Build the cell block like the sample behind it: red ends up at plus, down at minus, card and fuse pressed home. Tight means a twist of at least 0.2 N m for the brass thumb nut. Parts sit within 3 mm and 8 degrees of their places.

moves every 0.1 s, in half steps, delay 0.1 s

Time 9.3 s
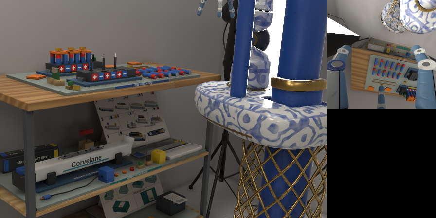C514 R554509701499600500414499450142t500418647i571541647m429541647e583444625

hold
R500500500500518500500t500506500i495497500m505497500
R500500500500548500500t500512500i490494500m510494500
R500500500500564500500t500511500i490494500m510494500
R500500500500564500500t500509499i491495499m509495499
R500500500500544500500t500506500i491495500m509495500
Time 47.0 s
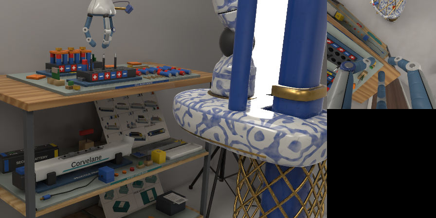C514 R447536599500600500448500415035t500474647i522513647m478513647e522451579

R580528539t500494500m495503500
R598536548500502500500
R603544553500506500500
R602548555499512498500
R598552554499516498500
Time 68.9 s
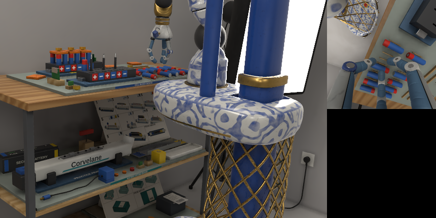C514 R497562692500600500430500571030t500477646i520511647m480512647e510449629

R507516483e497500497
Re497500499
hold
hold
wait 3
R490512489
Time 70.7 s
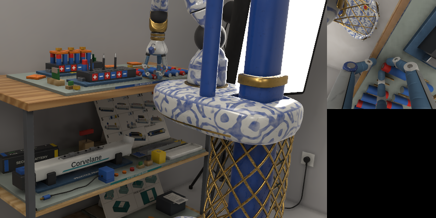C514 R493576682500600500428500570027t500478646i519511647m481511647e503452629

Rt500501499i496498498m504498498
Rt500501499i495498497m505498497
hold
R500500500
hold
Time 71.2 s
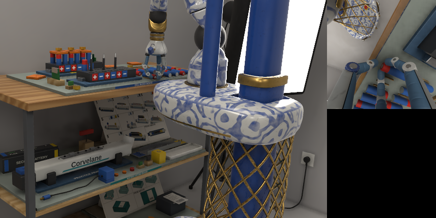C514 R492576683501600500428501570020t500483646i516508646m483508646e502453629

hold
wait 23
R499490503
R497478503
R495470504
R492468509
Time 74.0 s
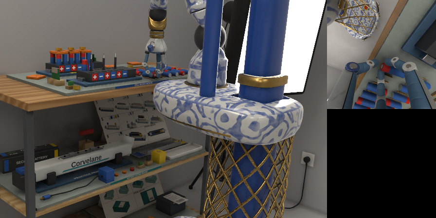C514 R492573683501600500428500570020t500483646i517508646m483508646e503452628

R487470513
R484470516
R482472516
R481476519
R480482521
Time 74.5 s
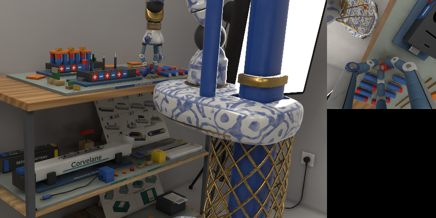C514 R488565687501600500428501570020t500483646i517508646m483508646e506451626

R478486522e478510503
R478490522
R480494521
R481498519
R484500516
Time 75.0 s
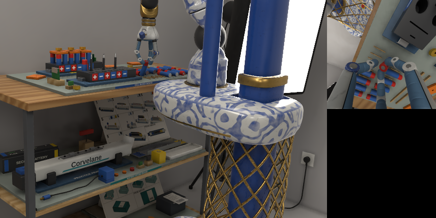C514 R482562692501600500428501570020t500483646i517508646m483508646e501453628

R490500509
R496500506
hold
hold
R500500500
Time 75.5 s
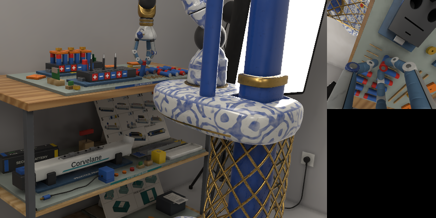C514 R480562694501600500428501570020t500483646i516508646m484508646e498455629

hold
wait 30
R503486497510500511500
R504470494519500521500
R510448492522500522500
R503432491518496517500e627460477
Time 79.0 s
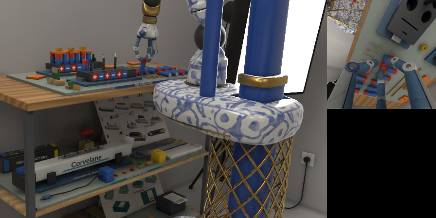C514 R481558694491599509429487569020t500483646i516508646m483508646e507450627

R486420475509482508500e654470513
R467418462504466494500e653488555
R452436455505450488500e588500549
R440450446504440486500e516502511
R433464431503434484500e472498486
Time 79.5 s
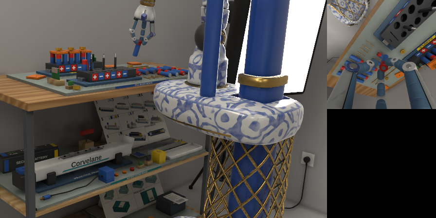C514 R473539685486598513412482544020t500483646i517508646m483508646e541444632

R435470431501434485500
R436470433500432487500
R436470433499432490500
R436470433499434490500
R437470434497434490500
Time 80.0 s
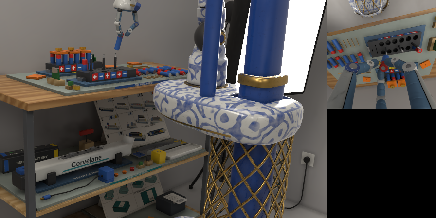C514 R456531667493599508401494484020t500483646i517508646m483508646e529444622

R437470434497432490500
R435472435495432491500
R437478434495434491500
R437494436496436493500e445522472
R449532447494446496500e448522475
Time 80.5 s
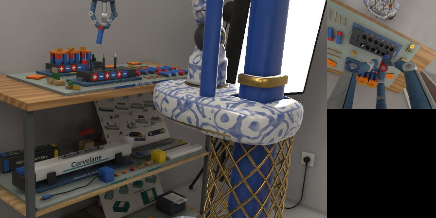C514 R439524648499600502429501430020t500483646i517508646m483508646e514448613

R464568461495460497500e453522479
R481572481497480499500
R496554495500494500500
R503528501
hold
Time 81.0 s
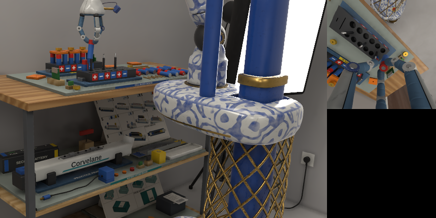C514 R433538641501600500448501415020t500483646i517508646m483508646e503453608

hold
hold
hold
hold
hold
hold
hold
hold
R500500500
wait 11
R499502498511500494500
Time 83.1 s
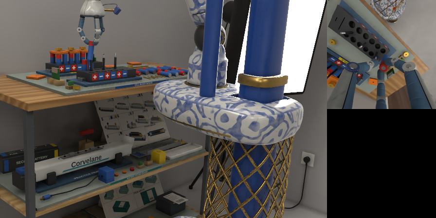C514 R433539641501600500448500415020t500483646i517508646m483508646e503453608

R499508496523500488500
R496518495525500486500
R497526497521500487500
R499540498512500492500
R499546498506500498500
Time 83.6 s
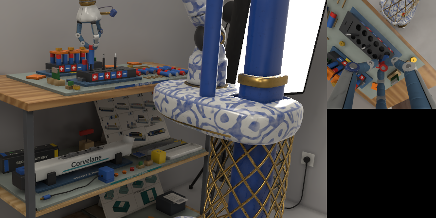C514 R432544641511598517449520416020t500483646i517508646m483508646e498457601

R500538500
R500526500e491508490
R502524499
R502526499
R501528502
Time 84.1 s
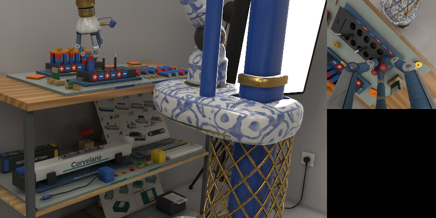C514 R433553641511598518449521417020t500483646i517508646m483508646e494460599

R500528500
R500518500
R500506500
hold
hold
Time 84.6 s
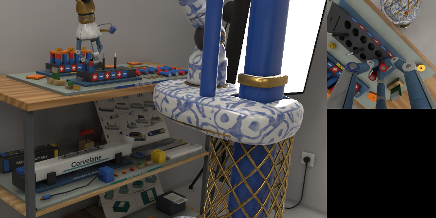C514 R433558641511598518449521417019t500483646i516507646m484508646e492462598

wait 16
Ri496500499m504500499
Rt500498501i498501500m502501500
R500488500t500496501i501503501m499502501
R500460500t500496501i502503501m498503501
R507432508501506502500t500496500i503504500m497503500
R520414523499518504500t500497500e538474513
R533426544500534506500i502501500
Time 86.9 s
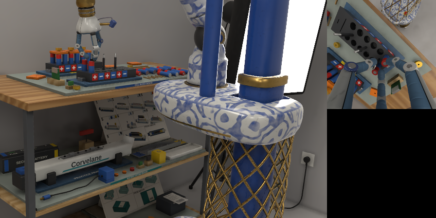C514 R433550642510598518447521418026t500479647i518510647m482510647e496459600

R548464564499550511500
R560498579500562513500
R565514582500566513500
R565518582499566511500e502494520
R562520581497564511500e494500519
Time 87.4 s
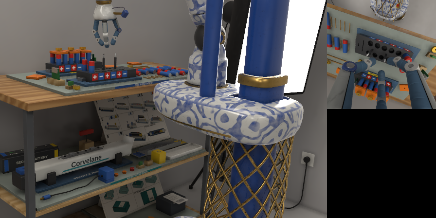C514 R444541656508599514418514445030t500477647i520511647m480511647e504453606

R562520581497566511500e486502521
R563520583499566509500
R563520583498566507500
R562520581496566508500
R562520581496564508500
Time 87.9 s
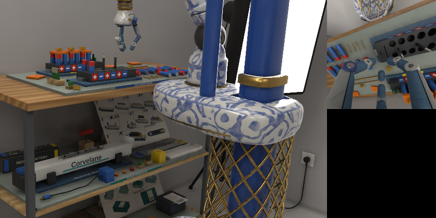C514 R462547680504600506400504509030t500477647i520511647m480511647e500454613

R562520581496564506500e461522548
R558530576496562506500e456530552
R550550568497554503500
R540562550499540503500
R521556525501522502500
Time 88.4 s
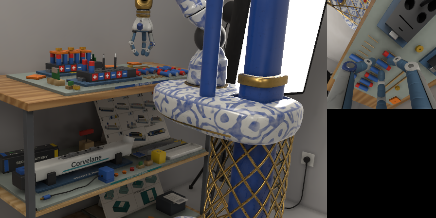C514 R478556701501600500421500562030t500477647i520511647m480511647e490460628

R506538506
R500518500500500500500
hold
hold
hold
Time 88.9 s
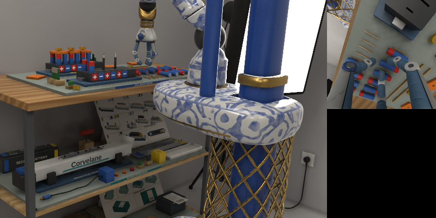C514 R480565704500600499428500569030t500477647i520511647m480511647e486464633

hold
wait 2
R509520510
R518538517
R516544516e483520526
R509540508e483520518
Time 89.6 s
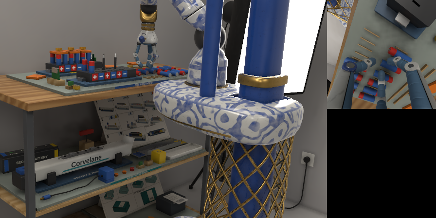C514 R482569706500600499427500569030t500477647i520511647m480511647e485465636

R505530503
R503518501t500503500i497499500m502499500
R500506500t500505500i495497500m504498500
R498502501t500505500i495497500m504498500
Rt500505500i495497500m504498500
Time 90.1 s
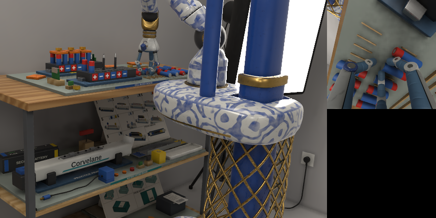C514 R483576707500600500427500569026t500480647i518510647m481511647e483469639

R499500503t500501499i497499498m503499498
Rt500501499i495498497m504498498
hold
hold
R500500500
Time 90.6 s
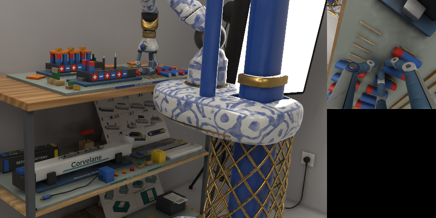C514 R483576707500600500427500569020t500483646i516508646m483509646e482469640

hold
hold
hold
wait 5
R499486503503500503500
R495472504506500506500
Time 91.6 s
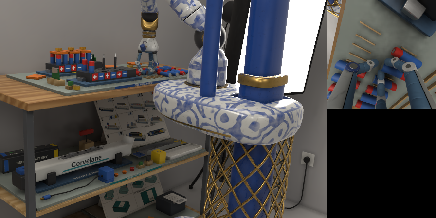C514 R483576708500600500427500569020t500483646i516508646m483509646e482469640

R492464507510500511500
R490464509513500515500
R486468515516500518500
R481472519519500519500
R477476520519500519500
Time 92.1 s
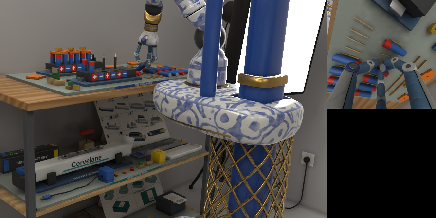C514 R480568710489599510428485568020t500483646i516508646m482508646e490461636

R477478520518500517500e525482494
R479468519515500514500
R481456513512496511500
R477452488506482500500
R468456466505466490500
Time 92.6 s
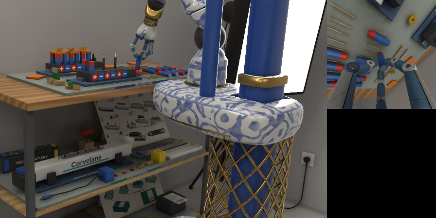C514 R474558715475594524430465563020t500483646i516508646m482508646e498456633

R457466447507452483500
R452476436506444479500e510492455
R448480431505440477500e503496459
R448482431503438478500e506496467
R448482431502438480500e508496474
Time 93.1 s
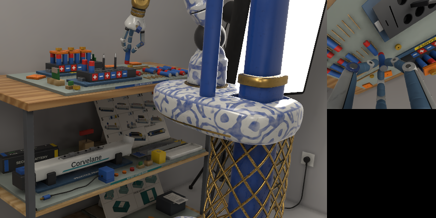C514 R463551701480596519406476526020t500483646i516508646m482508646e502452622

R448482431501438483500e508498479
R448480431501436483500e503498482
R448480431499436484500
R448482431497438484500
R448482431498438486500
